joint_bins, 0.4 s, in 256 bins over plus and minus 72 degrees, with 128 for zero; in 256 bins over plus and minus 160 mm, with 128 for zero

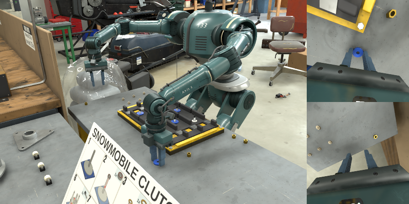R joints 94 43 -100 81 94 -83 -38, 538 -261 101, 0 0 -100, 97 -25 0, 39. L joints 89 36 -116 47 108 -71 15, 594 381 13, 0 1 -100, -12 99 1, 30. Torso joints 313. Base. Camera 1019 1070 585, -48 -78 -40, -84 54 -5

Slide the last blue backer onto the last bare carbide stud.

128 128 128 128 128 128 128 91 131 131 128 134 127 128 131 0 128 128 128 128
